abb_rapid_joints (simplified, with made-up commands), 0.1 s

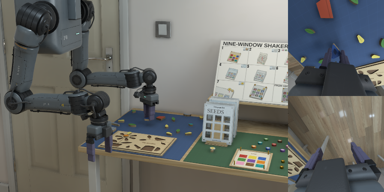R joints -22 -4 8 122 -3 -100 13, 300 -280 65, 0 0 -100, -34 -94 0, 94. L joints -10 5 -5 109 23 -100 33, 370 265 47, 0 0 -100, 76 -65 0, 29. Torso joints 547. Base. Camera 835 -1777 720, -23 94 -26, 97 23 0
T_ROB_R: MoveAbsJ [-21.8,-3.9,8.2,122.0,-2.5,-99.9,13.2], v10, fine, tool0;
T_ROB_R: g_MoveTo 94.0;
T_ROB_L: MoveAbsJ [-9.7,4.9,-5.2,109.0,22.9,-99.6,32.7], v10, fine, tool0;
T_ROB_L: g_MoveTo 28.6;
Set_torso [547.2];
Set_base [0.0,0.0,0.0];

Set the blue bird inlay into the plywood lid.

T_ROB_L: MoveAbsJ [-5.7,4.4,-11.3,106.6,16.9,-100.6,26.8], v300, fine, tool0;
T_ROB_L: g_MoveTo 0.0;
Set_base [0.0,-0.1,0.0];
